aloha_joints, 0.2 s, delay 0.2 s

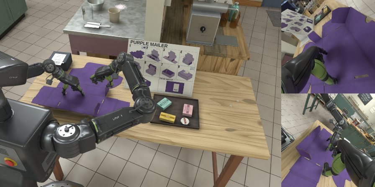R joints 85 45 -77 83 121 -75 -59, 497 -143 163, 0 10 -100, -8 99 10, 29, tips 16 16 107, 16 78 107, 6 44 74, -10 40 66, -22 39 59. L joints 63 31 -69 83 84 -59 -30, 524 55 14, 1 -1 -100, -28 96 -1, 68, tips 16 11 122, 15 -101 125, 6 -44 74, -10 -40 66, -22 -39 60. Torso joints 365. Base. Camera -376 -567 1051, 70 17 -70, 28 -96 5
[1.100, 0.537, -1.208, 1.453, 1.470, -1.035, -0.532, 0.71, 0.016, 0.011, 0.122, 0.015, -0.101, 0.125, 0.006, -0.044, 0.074, -0.010, -0.040, 0.066, -0.022, -0.039, 0.060, 1.480, 0.778, -1.348, 1.455, 2.110, -1.304, -1.024, 0.31, 0.016, 0.016, 0.107, 0.016, 0.078, 0.107, 0.006, 0.044, 0.074, -0.010, 0.040, 0.066, -0.022, 0.039, 0.059, 0.365, 0.000, 0.000, 0.000]

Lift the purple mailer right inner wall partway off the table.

[1.096, 0.530, -1.222, 1.442, 1.459, -1.043, -0.526, 0.55, 0.019, 0.009, 0.123, 0.017, -0.091, 0.127, 0.006, -0.044, 0.074, -0.010, -0.040, 0.066, -0.021, -0.039, 0.060, 1.305, 0.897, -1.352, 1.318, 2.130, -1.324, -1.348, 0.30, 0.016, 0.017, 0.107, 0.015, 0.078, 0.107, 0.006, 0.044, 0.074, -0.010, 0.040, 0.066, -0.021, 0.039, 0.060, 0.365, 0.000, 0.000, 0.000]
